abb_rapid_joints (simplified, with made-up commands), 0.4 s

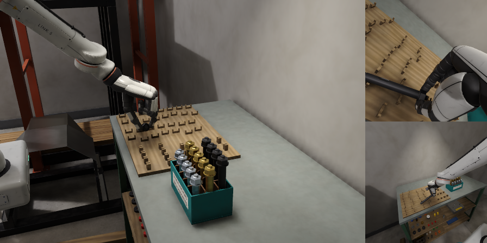R joints -9 0 133 -65 17 65, 571 46 89, 6 -7 -100, 99 -11 7, 7, tips 21 48 176, 22 88 178, 10 64 89, -14 61 80, -31 60 72. Torso joints 531. Base. Camera 284 -982 553, 35 85 -40, 92 -39 -3
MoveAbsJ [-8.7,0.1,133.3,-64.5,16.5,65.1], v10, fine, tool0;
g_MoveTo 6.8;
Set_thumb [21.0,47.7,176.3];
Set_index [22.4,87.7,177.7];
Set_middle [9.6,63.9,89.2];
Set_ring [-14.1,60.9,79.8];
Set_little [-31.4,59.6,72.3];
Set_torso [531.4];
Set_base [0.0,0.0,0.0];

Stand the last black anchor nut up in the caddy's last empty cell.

MoveAbsJ [-7.6,-3.0,129.1,-27.3,19.4,29.1], v400, fine, tool0;
g_MoveTo 0.0;
Set_thumb [22.1,61.6,172.4];
Set_index [24.2,75.0,173.9];
Set_middle [9.5,63.9,89.8];
Set_ring [-14.4,60.5,80.4];
Set_little [-30.9,59.7,72.2];
Set_base [-0.1,0.2,0.0];
